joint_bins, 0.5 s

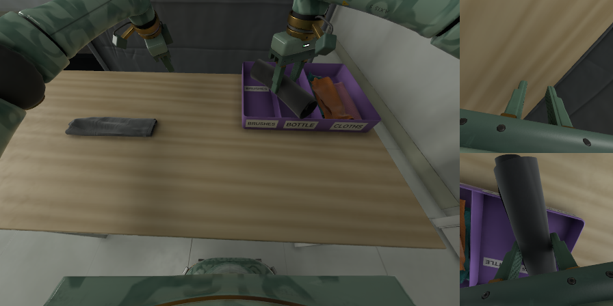R joints 119 28 -92 80 139 -116 66, 608 -148 142, 0 1 -100, -44 90 1, 44. L joints 110 22 -83 52 104 -93 -11, 769 210 116, 37 -2 -93, 86 37 34, 30. Torso joints 164. Base. Head 0 57. Camera 220 0 401, 54 0 -84, 0 -100 0

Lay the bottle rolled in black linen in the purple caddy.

125 120 123 64 125 125 130 88 128 128 128 128 128 128 128 70 128 128 128 128 128 128
